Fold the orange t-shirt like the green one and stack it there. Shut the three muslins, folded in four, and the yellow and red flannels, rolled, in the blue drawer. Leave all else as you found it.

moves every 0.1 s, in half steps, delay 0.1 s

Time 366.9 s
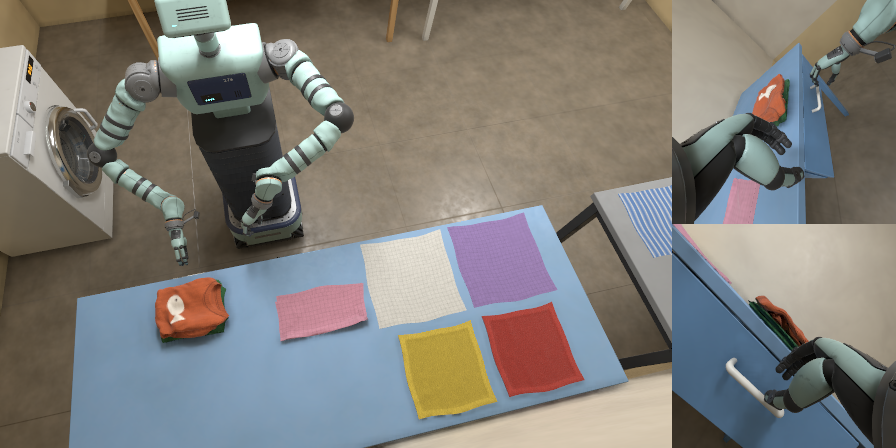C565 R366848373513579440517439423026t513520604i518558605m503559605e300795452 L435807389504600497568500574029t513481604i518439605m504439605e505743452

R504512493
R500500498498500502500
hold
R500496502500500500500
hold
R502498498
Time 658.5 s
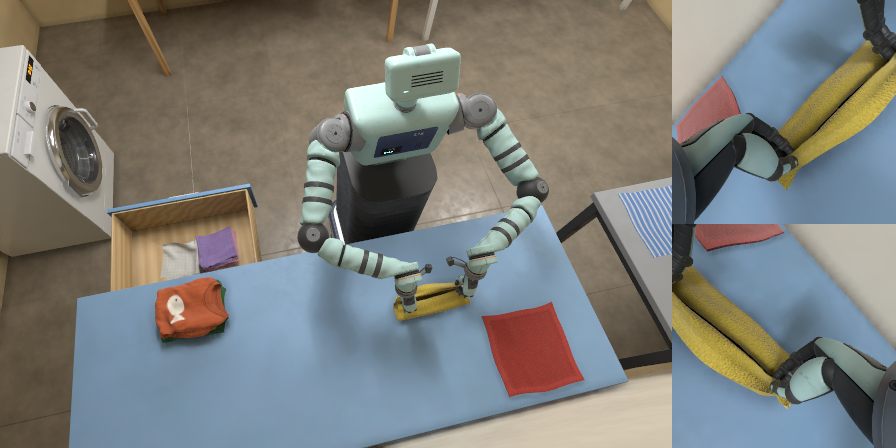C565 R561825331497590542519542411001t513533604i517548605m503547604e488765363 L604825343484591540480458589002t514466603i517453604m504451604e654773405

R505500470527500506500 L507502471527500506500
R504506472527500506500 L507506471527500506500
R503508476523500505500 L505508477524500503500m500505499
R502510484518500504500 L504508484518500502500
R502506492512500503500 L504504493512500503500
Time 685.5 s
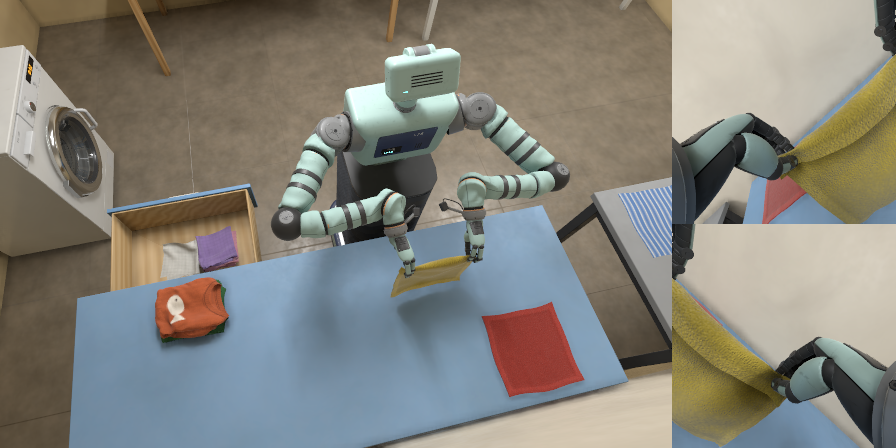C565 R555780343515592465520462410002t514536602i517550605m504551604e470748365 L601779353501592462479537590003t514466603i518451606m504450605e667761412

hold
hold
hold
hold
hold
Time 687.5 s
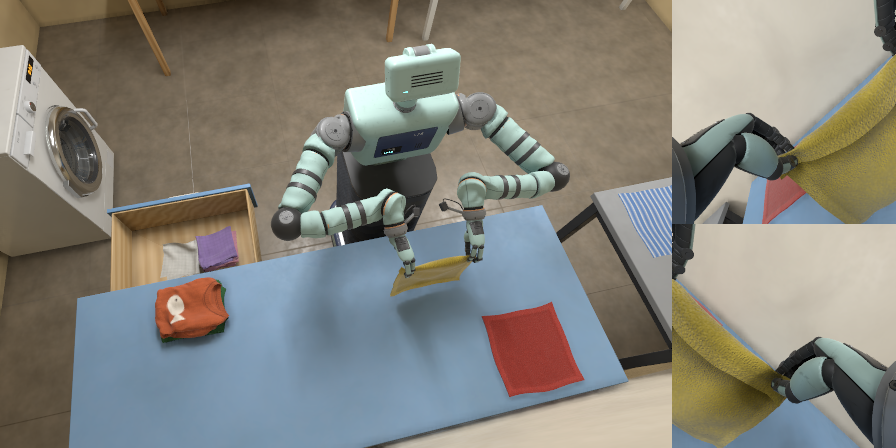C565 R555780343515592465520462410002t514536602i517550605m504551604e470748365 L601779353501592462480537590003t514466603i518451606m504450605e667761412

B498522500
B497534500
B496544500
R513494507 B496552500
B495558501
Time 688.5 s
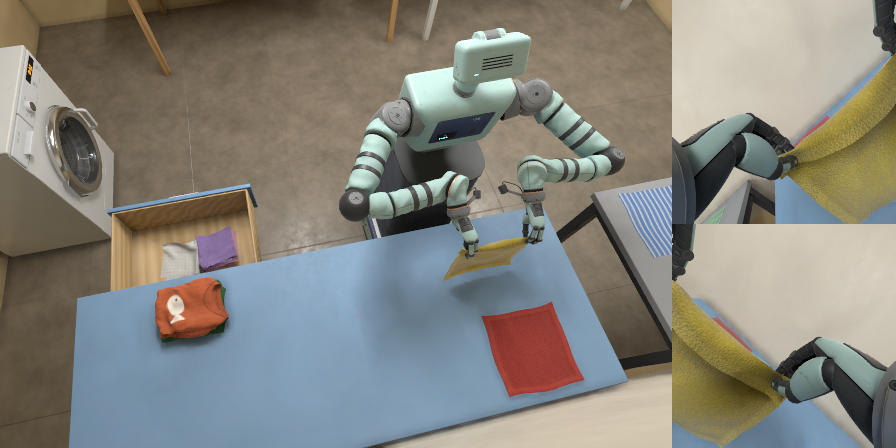C565 R607780360515592465521462410002t514536602i517550605m504551604e521748381 L653780370501592462479537590003t514466603i518451606m504450605e718761429

B496546500
B497536501
B498525500
B499514500
hold
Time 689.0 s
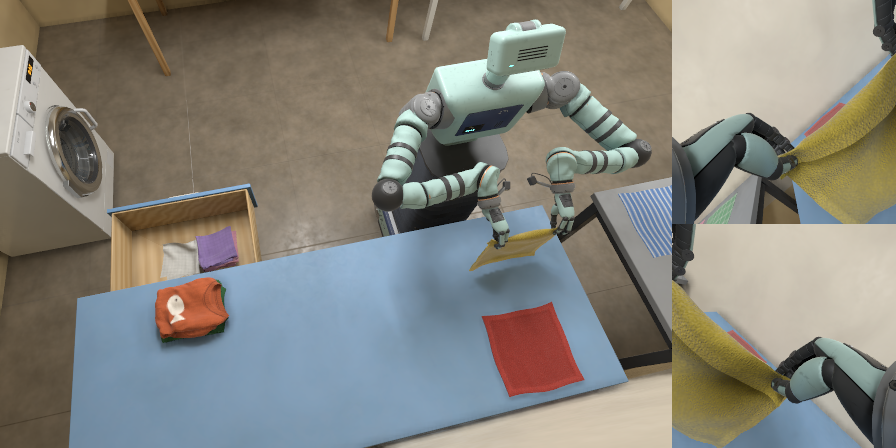C565 R624780365515592465521462410002t514536602i517550605m504551604e538748387 L670780376501592462479537590003t514466603i518451606m504450605e735761434

hold
hold
hold
hold
hold
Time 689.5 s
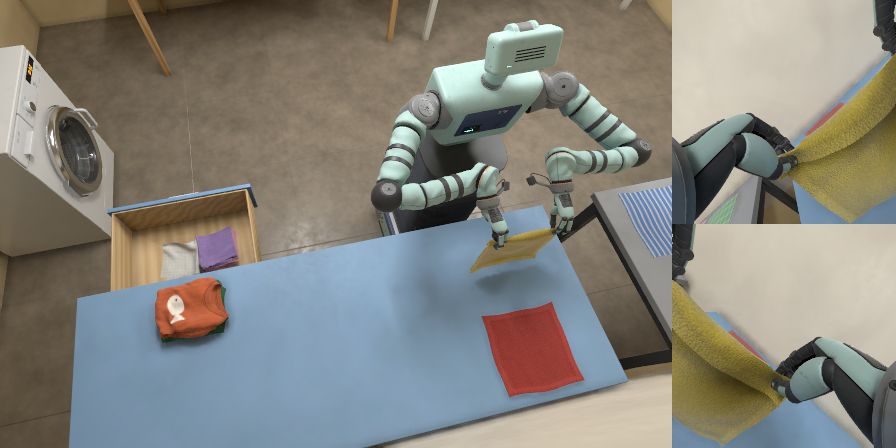C565 R623780365515592465521462410002t514536602i517550605m504551604e538748387 L670780376501592462479537590003t514466603i518451606m504450605e735761434

hold
hold
hold
hold
hold
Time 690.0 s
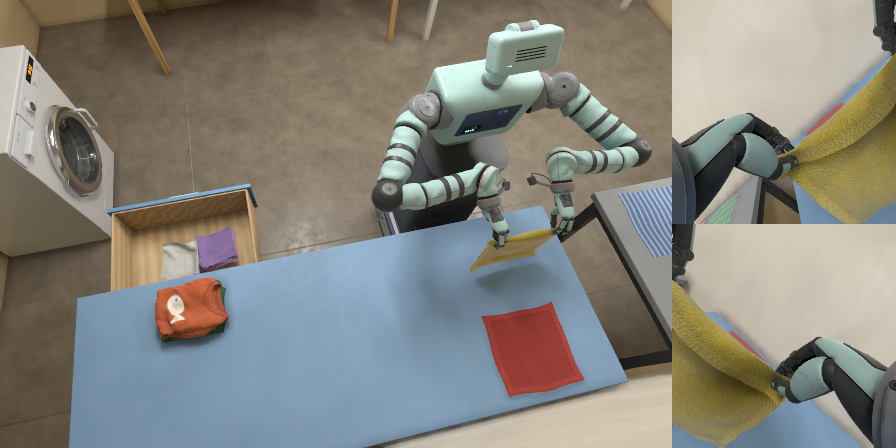C565 R623780365515592465521462410002t514536602i517550605m504551604e538748387 L670780376501592462479537590003t514466603i518451606m504450605e735761434

hold
hold
hold
hold
hold
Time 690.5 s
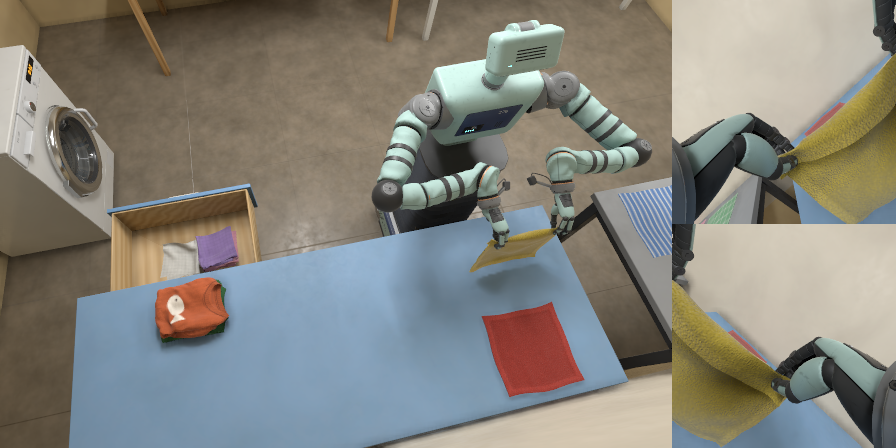C565 R623780365515592465521462410002t514536602i517550605m504551604e538748387 L670780376501592462479537590003t514466603i518451606m504450605e735761434

hold
hold
hold
R500508502496500499500 L500508502496500499500
R500518500492500498500 L500518500492500498500
R499530496490500498500 L499530496488500497500
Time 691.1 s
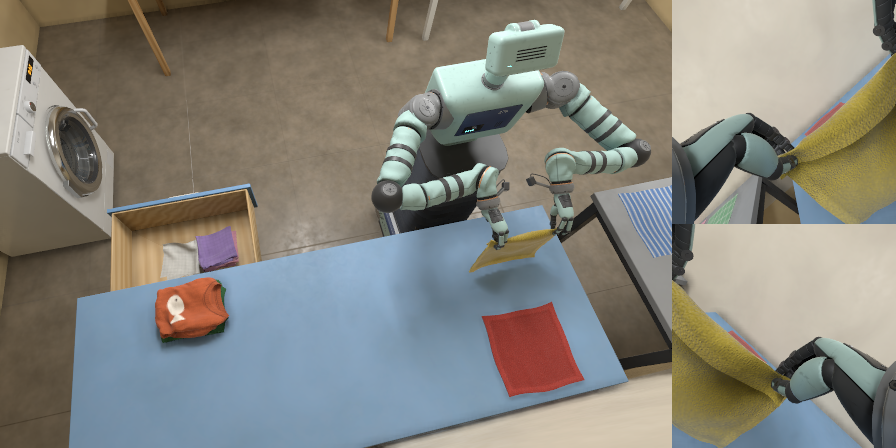C565 R623782365516591462520460411002t514536602i517550605m504551604e538750387 L670782375502591460480540589002t514466603i518451606m504450605e735763435

R500538492488500497500 L500538490487500495500
R504538482486502499500 L505536481487500495500
R506532473486502499500 L506530473489500495500
R507528469488500499500 L507528469489500495500
R506526466490500500500e506512499 L508526467489500495500
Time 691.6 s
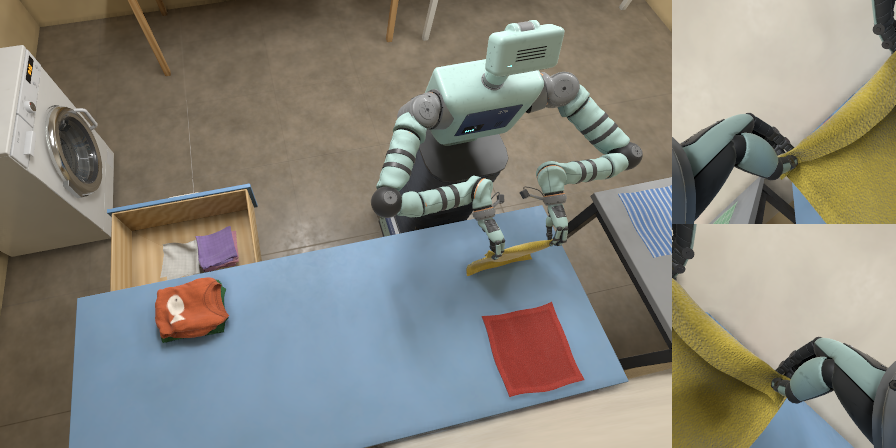C565 R625792358517586452519449416001t514537602i517550605m504551604e539759388 L671792368506586450481551584002t514465603i518451606m504450605e734770437

R505528468490502498500e509508498 L507526469490500498500
R505528468490500498500e510516500 L507528469490500498500
R507528469490500500500e510518500 L509530469490498498500
R507530471490500500500e512518501 L509530471490498498500
R505528470490500498500e512516501 L507528471491500496500
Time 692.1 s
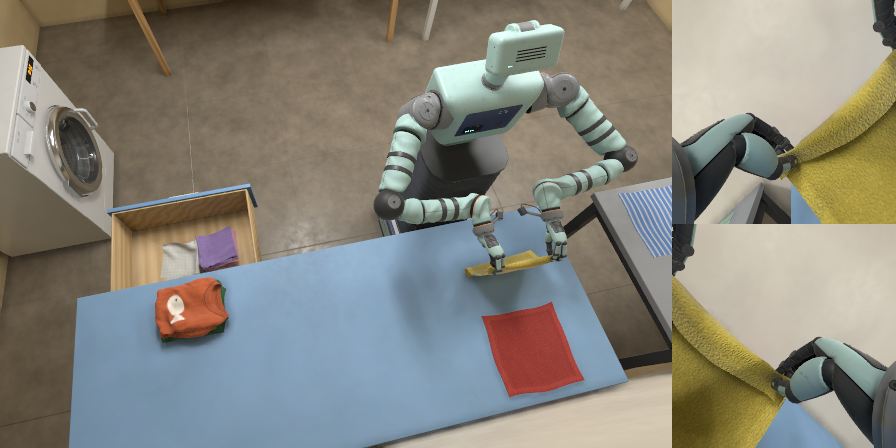C565 R627800348517581444518442421001t514537602i517551606m504551604e542763388 L674800359509581442482558579002t514465603i518451606m504450605e733773437

R505528468490502498500e515516499 L507528469491500496500
R505530468492502498500 L507528469492500498500
R507528469492500498500 L507530469492500498500
R507528471494500499500 L507530469492500498500e486508489
R507528471494500499500 L507528471494500499500e485504486
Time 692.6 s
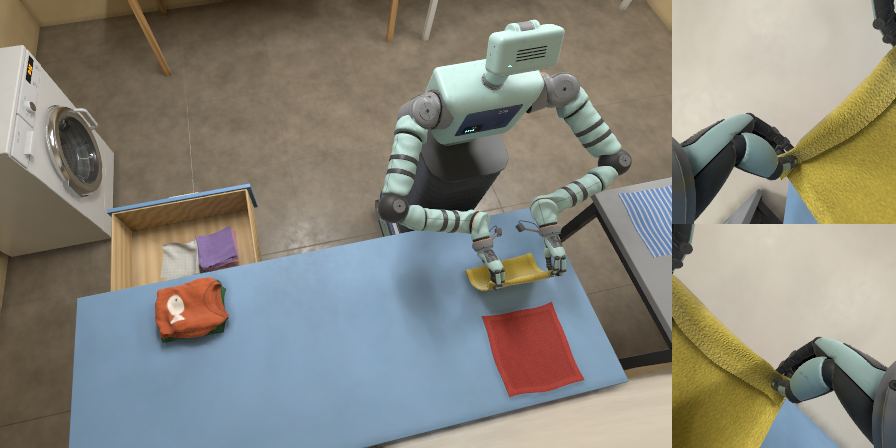C565 R629809339517577438517436425001t514537602i517551606m504551604e546768387 L676809349511576436484564575002t514465603i518451606m504450605e729776435

R507528469494500499500 L507528471494500499500
R507528469494500499500 L507528469
R505528468494500499500 L507528469496500501500
R507528469e527508498 L507526469494500501500
R507528469496500499500e530508497 L507528469494500499500
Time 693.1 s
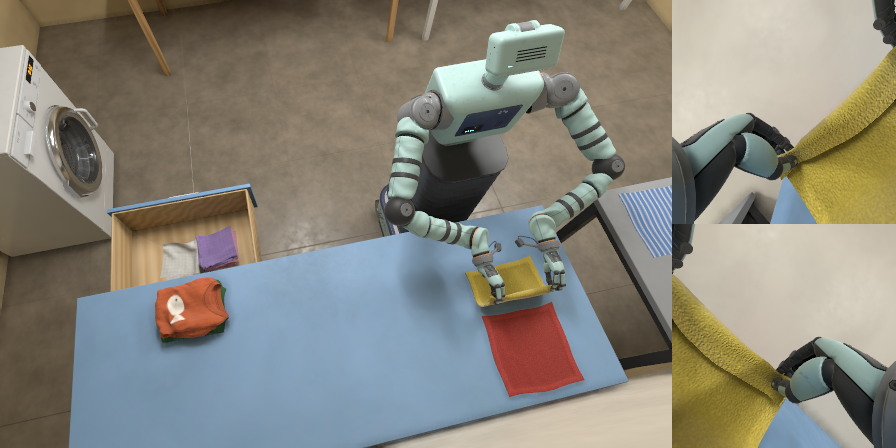C565 R631818329518574435516433428001t514537602i517551606m504551604e552771387 L678818340511573433484568572002t514465603i518451606m504450605e724779432

R507526469494500499500e529512499 L507526469
R508526467 L508526467496500499500
R506522466496500499500 L508522467496500499500
R504518474 L506518475496500499500
R504510484498500500500 L504512484
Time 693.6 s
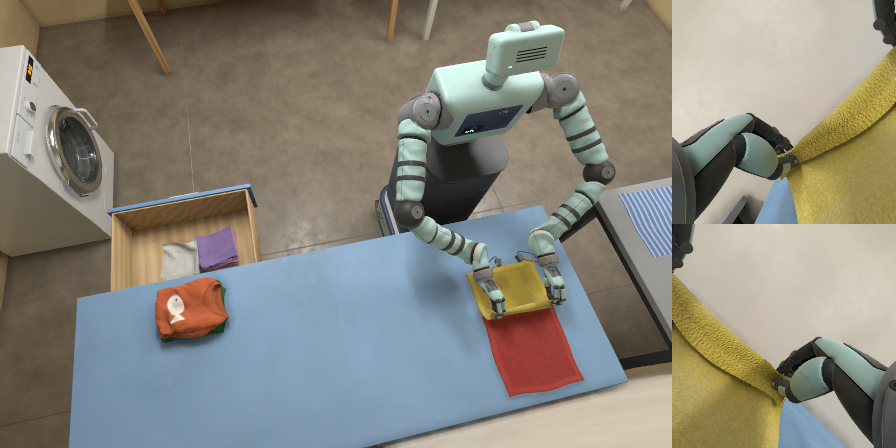C565 R633826320519571432515430430001t514537602i517551606m504551604e559775387 L680826330512571431484570569002t514465603i518451606m504450605e718782429

R501502494 L501504494e488496491
R500498500
hold
hold
hold
R500504502 L500504502
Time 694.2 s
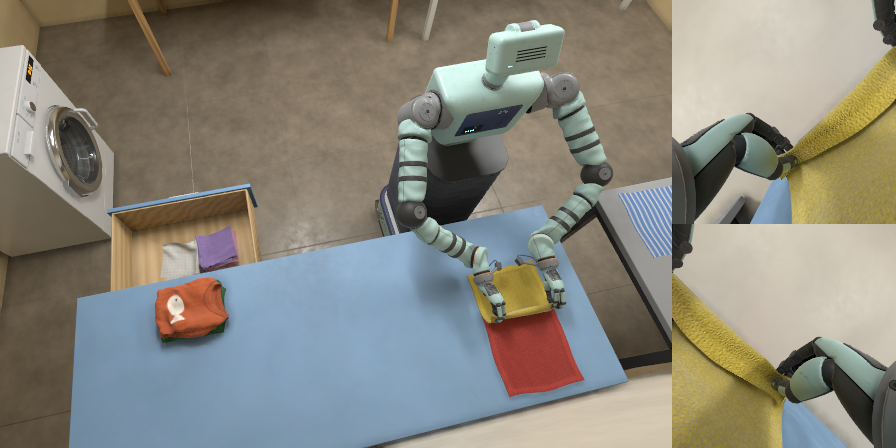C565 R633827319519571432515430431001t514537602i517551606m504551604e560775388 L680827329512571430484571569002t514465603i518451606m504450605e717782428

R499510504498498500500 L500510502
R498508510 L498508508
R497502514 L497502514
R496498518 L498500518498500500500
R495500519498500500500 L497500520
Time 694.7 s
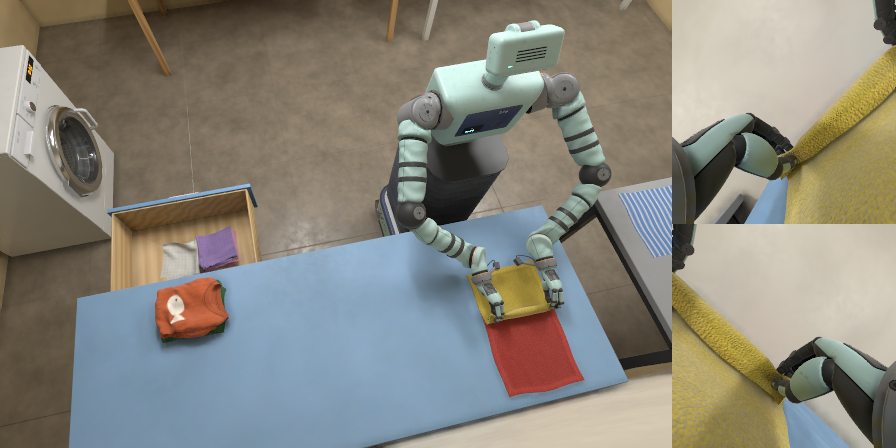C565 R633829321519570432516429431001t514537602i517551606m504551604e559777389 L680829331512571430485571569002t514465603i518451606m504450605e717784429

R495502519 L495500521498500500500
R495504519498500500500e500506502 L495502519
R496506518e501506502 L496506518498500500500
R496508516498500500500e503508505 L496508516
R497508514e503510505 L497508512
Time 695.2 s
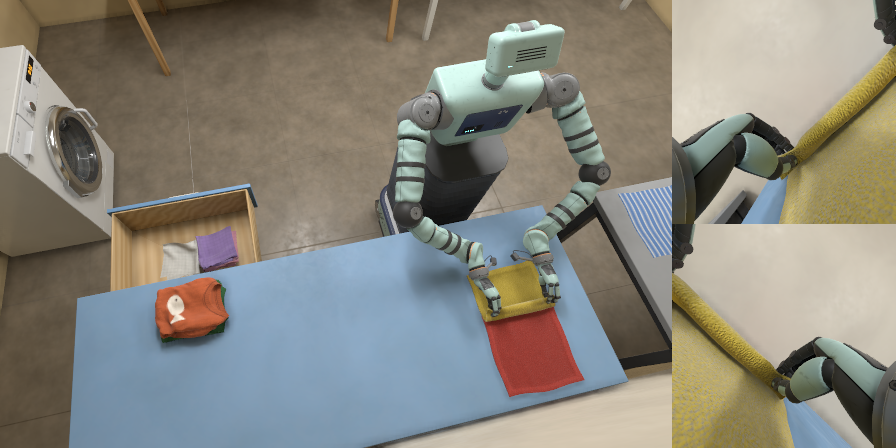C565 R632831325520569431515428432001t514537602i517551606m504551604e558779390 L679831336512570429485572568002t514465603i518451606m504450605e718786431

R497506512 L498506510
R498504508 L498504508
hold
hold
hold
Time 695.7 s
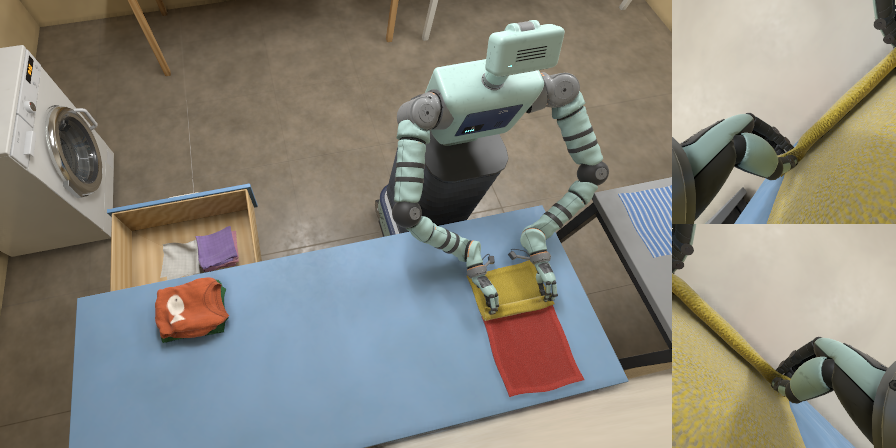C565 R631832327520569430515428433001t514537602i517551606m504551604e558781390 L679832337512570429485572568002t514465603i518451606m504450605e718787432

R500490498t500506498i500491497m500499500 L500490498t500492497i499509496m500503498
R501486494502502500500t499488503i500507501m500512502 L501486494t499510502i500492501m499489501
R501486494t499466504i500526501m500524502 L501488494t499532503i500473501m500478501
R501490496t499485503i500510501m500510502 L502490499t499514503i500492501m500486502
R500494498t500495500i500499499m500495499 L500492500t500504500i500501498m500503499
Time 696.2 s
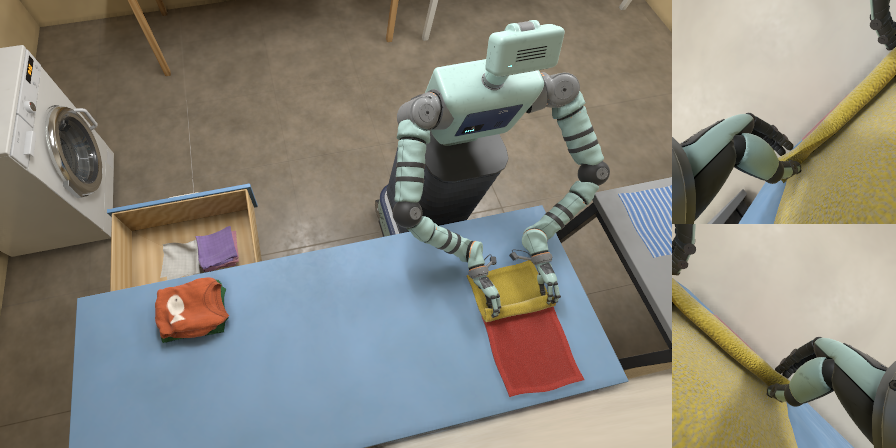C565 R632830325519570431515428432036t513519606i517567607m504568607e558779390 L679830336512569429485572568035t513481606i518434608m503433607e718786431

R500498500t500504498i500489498 L500496500i500510498
R500496500t500503498 Lt500497498
Lt500499499
hold
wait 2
R496498499t500499501 L504498501t500501500
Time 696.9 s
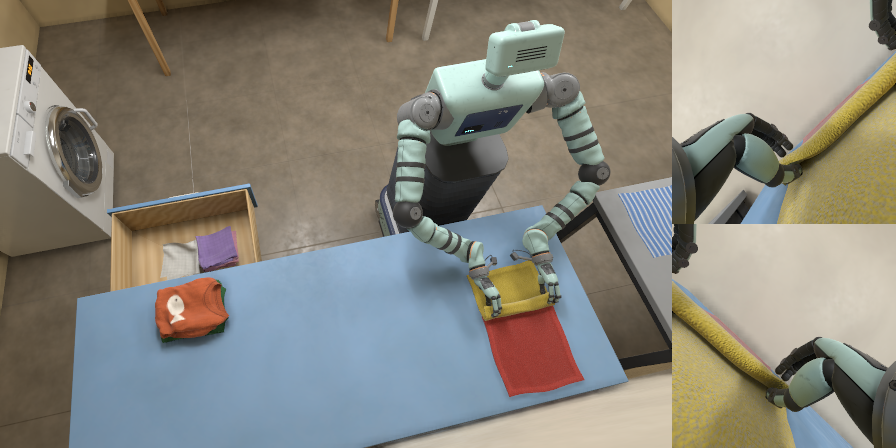C565 R632830325519570431515428432021t513523604i517556605m504556605e558779390 L679830336512569429485572568021t513477604i518444605m503444605e718786431

R493498496498498500500 L508498500498498500500
R488498497 L512498501
R484496496 L514496501
R483496494 L518496502e509488498
R481496494 L519496505
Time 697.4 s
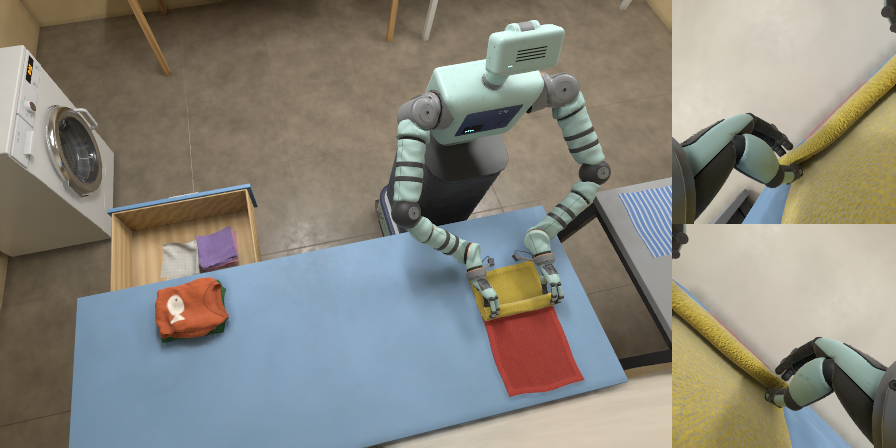C565 R629830323520569430515428433022t513522605i517556605m504556605e555778390 L682830335513569429484572567022t513478604i518444605m503444605e719785432

R479496495 L521496505
R478496497e490492498 L521496507
R478498497e490490498 L521496507
R478498497 L521496507
R478496497 L519498506
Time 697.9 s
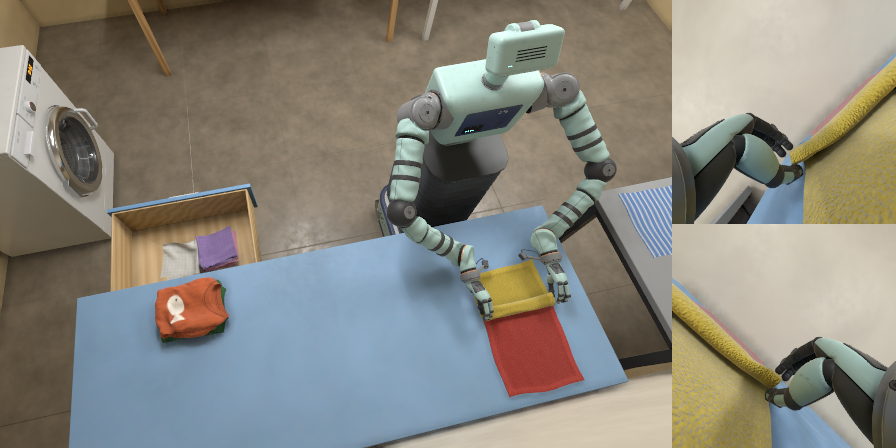C565 R623830322520569430515428433022t513522605i517556605m504556605e552777389 L688830336513569429485572567022t513478604i518444605m503444605e723783434

R480492499502500500500t500499500i500501500m500501500 L517494508502500500500t500501500i500499500m500499500
R481476510512500503500 L514476518512500503500
R480456522521500505500t500498500i500502500m500502500 L508456528521500505500t500502500i500498500m500498500
R490448533527500506500e470438489 L497448532527502506500e535442500
R500452537530500505500t500498500i500502500m500502500e482438488 L485450531529502509500t500502500i500498500m500498500e526442494
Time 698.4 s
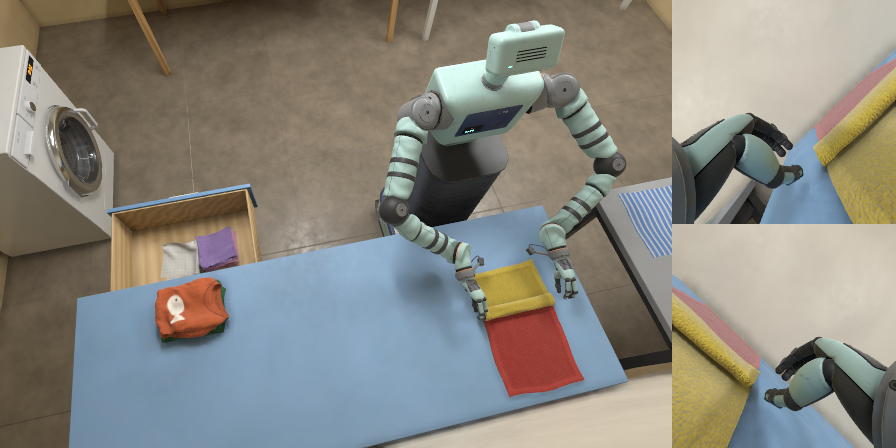C565 R618825325518577439517436425024t513521605i517558605m504558605e543767388 L692825341511577437483564575024t513479604i518442605m503442605e731775436

R506462538530498505500 L478462532531500509500e514452491
R509474539532498505500i500502500m500502500 L474474531531500509500i500498500m500498500
R513482542532500505500t500499500 L470482532531502509500t500501500
R516488545532500505500t500498500 L465488535531502509500t500502500
R518492545532498505500i500501500 L463492535529500509500m500499500
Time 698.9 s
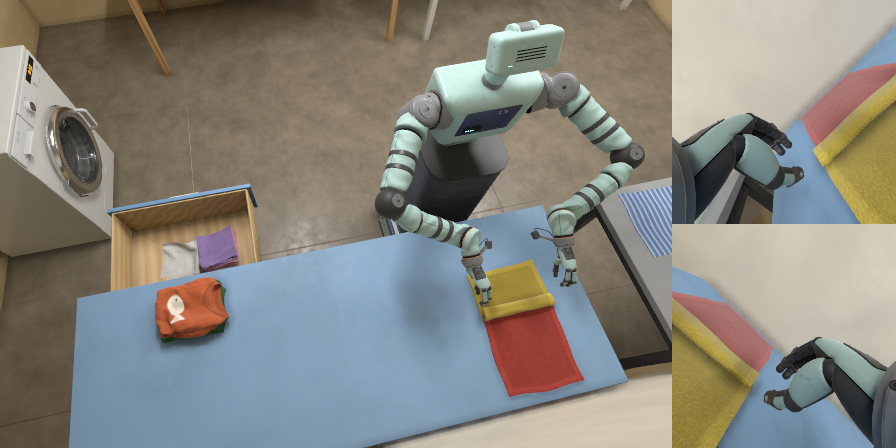C565 R620818336514592463520461410028t513519605i518560605m504560605e542756386 L684818350503592461479539590028t513481604i518440606m503440605e734765434

R520494546530498505500i500501500m500501500 L464494533529500507500i500499500m500499500
R519500543529500507500e525474491 L464500531531502507500e487476478
R517508541531500507500t500499500i500501500 L467508529531502507500m500499500e483480477
R517524535529500507500 L469524526529500507500e480496481
R514536528525500506500 L475536519525498506500e477508482
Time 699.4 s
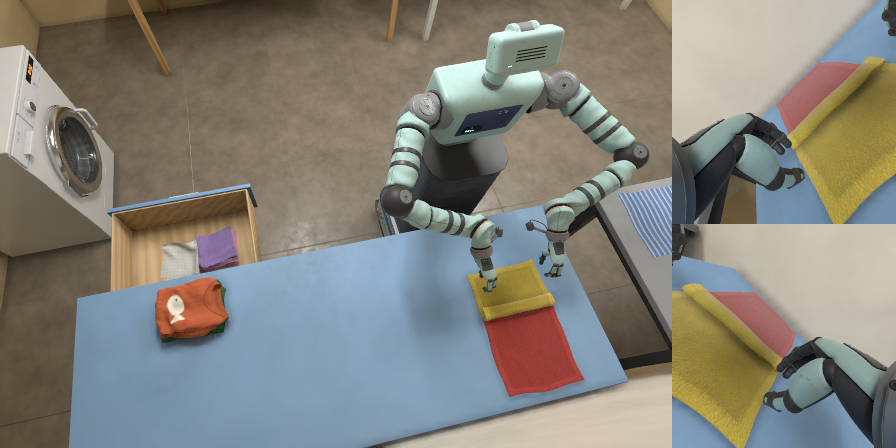C565 R625820348509599491522489403031t512518605i518561605m504561606e548751384 L675820359496599488478511597031t513482604i518439606m503439605e730761429

R506524518516500504500 L485526511516500504500
R502506509506500501500 L495506505506500501500
R500498502 L499496504
hold
Rt500502500i500499500m500499500 L499498504i500501500
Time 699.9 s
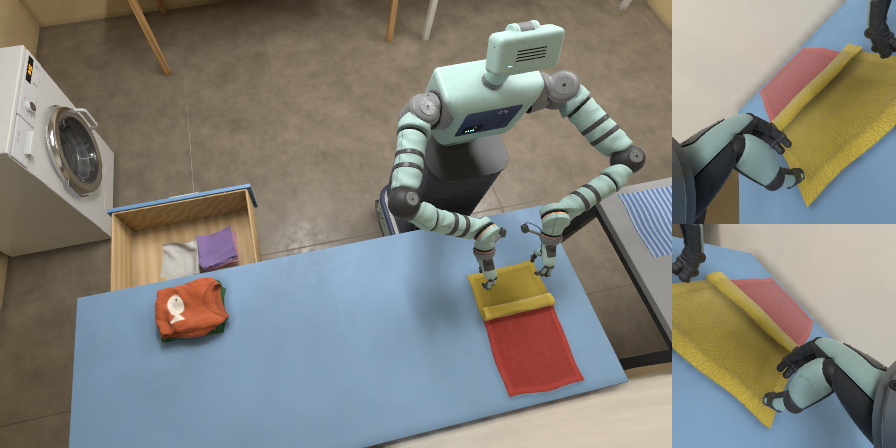C565 R627825351507600501522500403031t512517605i518562605m504561606e550751384 L672824362494600498478501597031t513482604i518439606m503438605e729761428

R498502501t500501500i500498500 L499502504t500499500m500501500
R496506501t500502500m500498500 L499508506t500498500i500502500m500502500
R495512503i500498500 L496512509t500496499i500503499
R493516504t500502500i500499500 L495516511t500499500i500502500m500502500
R495518503498502500500i500499500 L498518510498502500500t500498500i500503500
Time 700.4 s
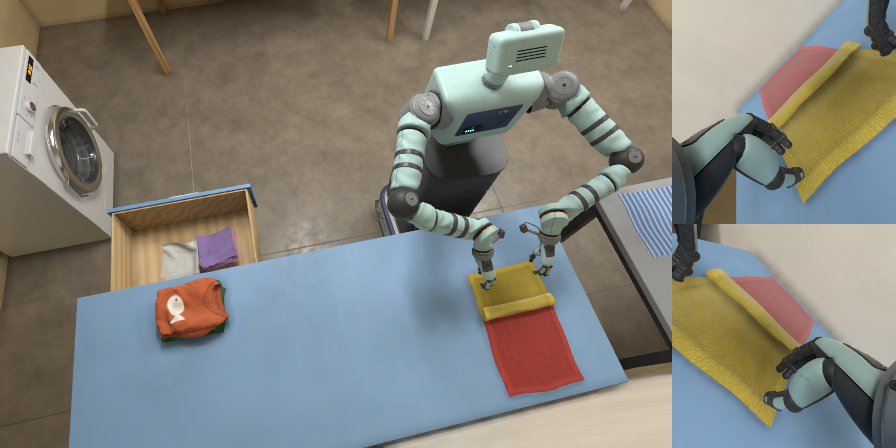C565 R626827352507600501522500402028t512519605i518559605m504559606e549754384 L672827363494600498478501597027t513480604i518441605m503440605e728763428

R498520501 L498520508t501493499i499506499m500503499
R497522503 L499520504t500500501i500501500m500501500
R498520501498500500500 L500520502i500498500
R500514502 L499516504
R500510502t500502500i500498500m500497500 L500510502498500501500t500501500i500499500
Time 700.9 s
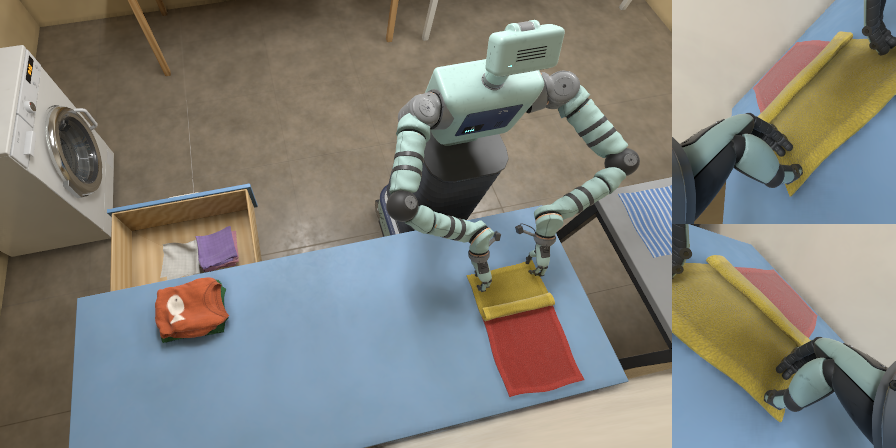C565 R625833351507600500521498402026t513520605i518559605m504559605e550758384 L671833364494600498478501598024t513479605i518443605m503442605e728768429

R500504500t501507498i500496499m500497499 L500504500t500494499i500504500m500502500
R500502498t501514496i500492498m500495498 L500502498500500500500t501489497i500507498m500503499
R501502496t502519494i500489497m500494498 L501502496t502483495i500511497m500505498
R501502496 L501502496t501485495i499510497m500505498
R500498498 L501500496t501490497
